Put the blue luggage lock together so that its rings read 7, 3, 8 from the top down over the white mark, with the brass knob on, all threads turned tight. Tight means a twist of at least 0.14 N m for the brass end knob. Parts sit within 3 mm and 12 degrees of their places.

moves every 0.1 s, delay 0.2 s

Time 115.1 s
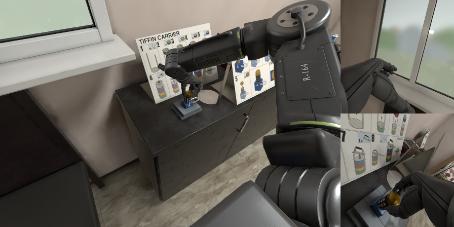C546 R518604381500600500571500570030t512518604i520560606m505562605r492534550l482533545e562529331 L384499243492546588594534491081t513510603i518411604m503411605r489410602l476412586e405537146 E468546

R501499499500483500500m500501501r500500503l500500501
R501500499500460500500r499501503l500500501
R500501499500440501500r500500502l500500501e559528483
R500500498500429501500r500500502l500500501e570547477
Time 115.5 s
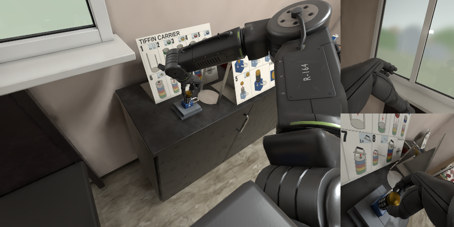C546 R518604381500600500568500573032t513518604i520562606m505561605r492534553l482533546e563529330 L384499243492546588594534491081t513510603i518411604m503411605r489410602l476412586e405537145 E468546

R501499499500426501500l500500501e567555473 L502499499
R504498500501425500500l500500501
R505497501502426501500m500499499l501500503
R503497501502428502500
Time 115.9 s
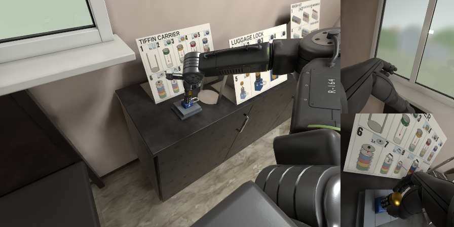C546 R517605380500600498504502600032t513518604i520562606m505562606r492534555l482533547e582540324 L384499243492546588594534491081t513510603i518411604m503411605r489410602l476412586e404538146 E468546

R502497501502430503500
R501497502502431503500
R500497502502440503500t500503500i500494499m500496500
R499497501502459503500t500504501i500494500
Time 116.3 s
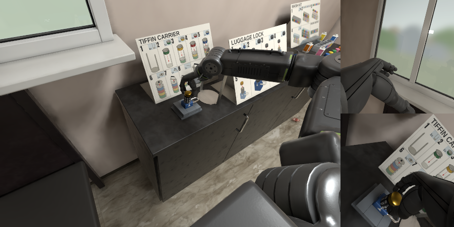C546 R518605380502600498430503571032t513517604i520562606m505562605r492534555l482533550e590547319 L384499243492546588594534491081t513510603i518411604m503411605r489410602l476412586e404538146 E468546

Ri500495500m500496500
Rt500501500i500501500m500496500
R501499499500506500500t500499499m500496500
R501500499500527500500t500507498i499496499m500499499
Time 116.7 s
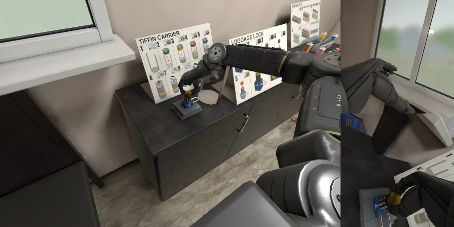C546 R518604381500600500403500526026t513519605i520557606m505558605r492534555l482533550e587548321 L384499243492546588594534491081t513510603i518411604m503411605r489410602l476412586e404538146 E468546

R501500499500548500500t500513497i499492499m500497498r500500498l500500498
R500499498500561500500t501513498m500496498
R499498498501566501500t502513497i499492498m500493498r500500497l500500498
R499498499501570501500t503514496i498490497m500492497l500500498
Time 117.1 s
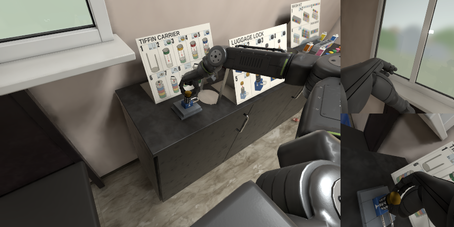C546 R519605381502600499411502546024t512521604i520557605m505558605r492534555l482533550e590548319 L384499243492546588594534491081t513510603i518411604m503411605r489410602l476412586e404538146 E468546

R499498501502573501500t504516496i498489497m500491497r500500498
R499498501502575501500t504517495r500500498l501500498e467487523
R499498500503576500500r500500498
R498499499502574499500r500500498l500500498e439462529
